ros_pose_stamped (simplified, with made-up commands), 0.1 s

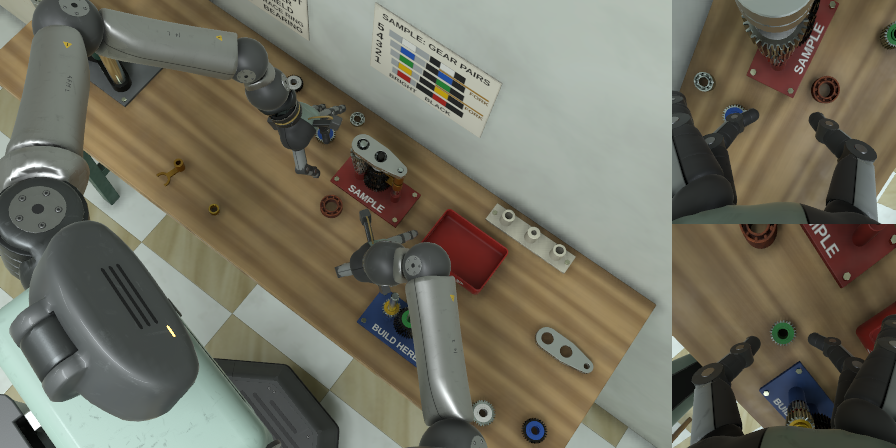R 472 53 58, 12 30 -95, 93 -37 0, 56, tips 0 -37 145, 23 102 129, 0 36 146, -23 103 129. L 542 277 84, 21 -33 -92, -83 -56 1, 58, tips 0 39 145, 23 -102 129, 0 -37 146, -23 -103 129. Base. Camera 154 -229 1448, 22 26 -94, 76 -65 0
right_pose: {position: {x: 0.4725, y: 0.0529, z: 0.0581}, orientation: {x: -0.816, y: -0.555, z: -0.134, w: 0.091}}
right_gripper: {position: 0.0556}
right_thumb: {thumb_x: 0.0000, thumb_y: -0.0373, thumb_z: 0.1446}
right_index: {index_x: 0.0230, index_y: 0.1021, index_z: 0.1295}
right_middle: {middle_x: 0.0000, middle_y: 0.0360, middle_z: 0.1463}
right_ring: {ring_x: -0.0230, ring_y: 0.1026, ring_z: 0.1292}
left_pose: {position: {x: 0.5415, y: 0.2772, z: 0.0842}, orientation: {x: 0.865, y: -0.460, z: 0.176, w: 0.097}}
left_gripper: {position: 0.0584}
left_thumb: {thumb_x: 0.0000, thumb_y: 0.0391, thumb_z: 0.1448}
left_index: {index_x: 0.0230, index_y: -0.1022, index_z: 0.1294}
left_middle: {middle_x: 0.0000, middle_y: -0.0370, middle_z: 0.1464}
left_ring: {ring_x: -0.0230, ring_y: -0.1025, ring_z: 0.1290}
base: {forward: 0.0000, left: 0.0000, turn_left: 0.000}

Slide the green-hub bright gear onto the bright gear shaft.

right_pose: {position: {x: 0.4728, y: 0.0563, z: 0.0429}, orientation: {x: -0.809, y: -0.567, z: -0.131, w: 0.088}}
right_gripper: {position: 0.0563}
right_thumb: {thumb_x: 0.0000, thumb_y: -0.0376, thumb_z: 0.1446}
right_index: {index_x: 0.0230, index_y: 0.1013, index_z: 0.1300}
right_middle: {middle_x: 0.0000, middle_y: 0.0363, middle_z: 0.1464}
right_ring: {ring_x: -0.0230, ring_y: 0.1029, ring_z: 0.1294}
left_pose: {position: {x: 0.5791, y: 0.3074, z: 0.0699}, orientation: {x: 0.885, y: -0.412, z: 0.197, w: 0.092}}
left_gripper: {position: 0.0596}
left_thumb: {thumb_x: 0.0000, thumb_y: 0.0396, thumb_z: 0.1449}
left_index: {index_x: 0.0230, index_y: -0.1014, index_z: 0.1298}
left_middle: {middle_x: 0.0000, middle_y: -0.0371, middle_z: 0.1464}
left_ring: {ring_x: -0.0230, ring_y: -0.1026, ring_z: 0.1289}
base: {forward: 0.0001, left: 0.0000, turn_left: 0.000}
